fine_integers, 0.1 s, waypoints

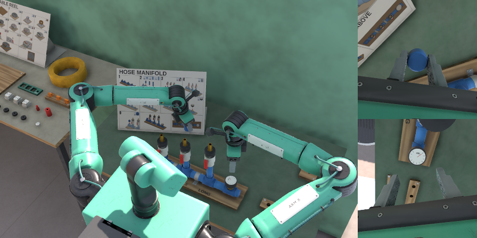R 472 -96 221, 0 1 -100, 92 39 0, 65. L 630 184 134, 19 -11 -98, -50 -86 0, 33. Base. Camera -440 -440 1443, 59 37 -71, 49 -87 -5
47225,-9601,22099,-17371,-26108,-69,6450,62973,18441,13374,29614,-7984,3316,3293,0,0,0

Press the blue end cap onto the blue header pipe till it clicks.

47198,-9640,22073,-17374,-26113,-74,6450,59820,22021,15285,29628,-8022,3215,15,76,-51,0
